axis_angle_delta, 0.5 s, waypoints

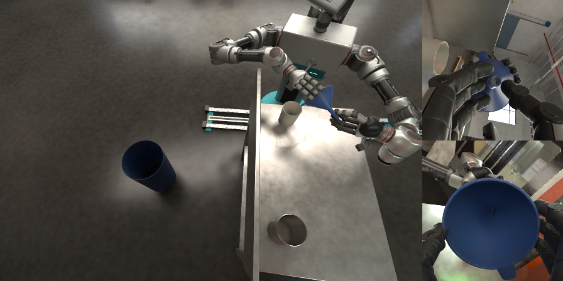R 537 99 723, 52 85 2, 56 -36 75, 104, tips 0 -65 145, 23 55 146, 0 57 146, -23 52 147. L 595 189 715, -9 -100 0, 19 -2 98, 18, tips 0 19 145, 23 -8 146, 0 -16 147, -23 -8 146. Base. Camera 1185 -12 1368, -38 -26 -89, -47 88 -6

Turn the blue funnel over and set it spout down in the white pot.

right position: -4.0 -0.7 2.8; rotation: -0.40 0.91 -0.09 17.1; gripper: 8.9; thumb: 0.0 1.1 0.2; index: 0.0 -0.3 0.1; middle: 0.0 -0.8 0.1; ring: 0.0 -0.2 0.0
left position: 0.5 7.5 0.0; gripper: 6.5; thumb: 0.0 2.4 -0.1; index: 0.0 -3.0 0.1; middle: 0.0 -2.4 -0.1; ring: 0.0 -3.1 0.1
base: 0.0 0.0 0.0
